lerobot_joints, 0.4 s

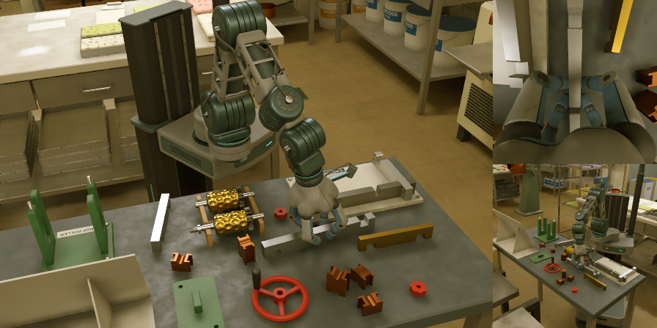R joints 32 -11 14 119 -15 45 63, 540 -148 30, 8 16 -98, 29 -95 -13, 27, tips 0 -23 157, 23 0 157, 0 23 156, -23 0 157. Torso joints 578. Base. Camera 1043 -877 817, -58 59 -56, 73 68 -5
{"j1.pos": 31.8, "j2.pos": -10.8, "j3.pos": 14.3, "j4.pos": 118.6, "j5.pos": -14.5, "j6.pos": 44.9, "j7.pos": 62.6, "grip.pos": 17, "thumb_x.pos": 0.0, "thumb_y.pos": -23.2, "thumb_z.pos": 156.5, "index_x.pos": 23.3, "index_y.pos": 0.0, "index_z.pos": 156.9, "middle_x.pos": 0.0, "middle_y.pos": 23.3, "middle_z.pos": 156.5, "ring_x.pos": -23.4, "ring_y.pos": 0.0, "ring_z.pos": 156.8, "t1.pos": 577.6, "forward.pos": 0.0, "left.pos": 0.0, "turn_left.pos": 0.0}

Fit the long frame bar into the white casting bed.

{"j1.pos": 31.8, "j2.pos": -10.5, "j3.pos": 12.8, "j4.pos": 118.0, "j5.pos": -15.1, "j6.pos": 46.9, "j7.pos": 63.2, "grip.pos": 7, "thumb_x.pos": 0.0, "thumb_y.pos": -5.9, "thumb_z.pos": 148.3, "index_x.pos": -3.9, "index_y.pos": 0.0, "index_z.pos": 141.2, "middle_x.pos": 0.0, "middle_y.pos": -3.0, "middle_z.pos": 141.4, "ring_x.pos": 2.9, "ring_y.pos": 0.0, "ring_z.pos": 141.6, "t1.pos": 577.8, "forward.pos": 0.0, "left.pos": 0.0, "turn_left.pos": 0.0}
